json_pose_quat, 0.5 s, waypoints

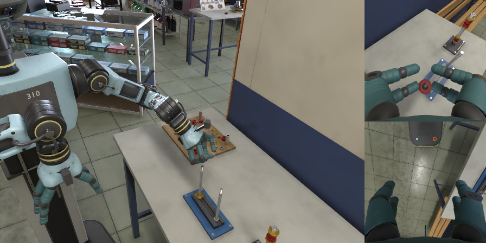R 412 -8 292, 0 0 -100, 0 100 0, 112, tips 19 -66 131, 19 66 131, -19 66 131, -19 -66 131. L 477 433 206, 63 35 -70, 48 -88 -1, 17, tips 19 17 109, 19 -17 109, -19 -18 109, -19 18 109. Base. Camera 883 -94 802, -60 57 -57, 67 74 3
{"right": {"position": [0.412, -0.008, 0.292], "rotation": [0.001, 0.000, -1.000, 0.001], "gripper": 0.112, "thumb": [0.019, -0.066, 0.131], "index": [0.019, 0.066, 0.131], "middle": [-0.019, 0.066, 0.131], "ring": [-0.019, -0.066, 0.131]}, "left": {"position": [0.477, 0.433, 0.206], "rotation": [0.099, -0.893, -0.225, -0.378], "gripper": 0.017, "thumb": [0.019, 0.017, 0.109], "index": [0.019, -0.017, 0.109], "middle": [-0.019, -0.018, 0.109], "ring": [-0.019, 0.018, 0.109]}, "base": [0.000, 0.000, 0.000]}

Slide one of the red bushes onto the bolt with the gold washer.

{"left": {"position": [0.492, 0.413, 0.202], "rotation": [0.095, -0.894, -0.221, -0.378], "gripper": 0.018, "middle": [-0.019, -0.011, 0.105], "ring": [-0.019, 0.011, 0.105]}}
